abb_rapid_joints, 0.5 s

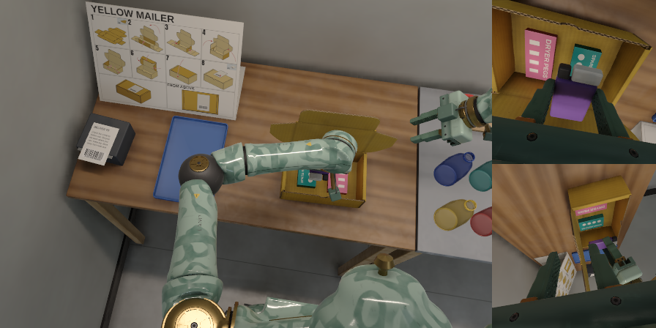R joints 81 34 -61 63 136 -104 -34, 601 -178 230, -3 62 -79, -100 -4 1, 38. L joints 82 16 -87 91 97 -106 111, 512 31 126, 21 2 -98, -4 100 1, 50. Torso joints 319. Base. Camera 87 168 1179, 36 5 -93, 15 -99 1
T_ROB_R: MoveAbsJ [80.8,33.7,-60.5,62.7,136.1,-104.0,-34.0], vmax, fine, tool0;
T_ROB_R: g_MoveTo 38.4;
T_ROB_L: MoveAbsJ [82.5,15.6,-86.6,91.1,97.0,-106.1,111.0], vmax, fine, tool0;
T_ROB_L: g_MoveTo 49.6;
Set_torso [319.5];
Set_base [0.0,0.0,0.0];

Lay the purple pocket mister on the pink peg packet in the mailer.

T_ROB_L: MoveAbsJ [76.6,1.3,-87.7,70.7,87.4,-97.7,103.5], vmax, fine, tool0;
T_ROB_L: g_MoveTo 48.0;
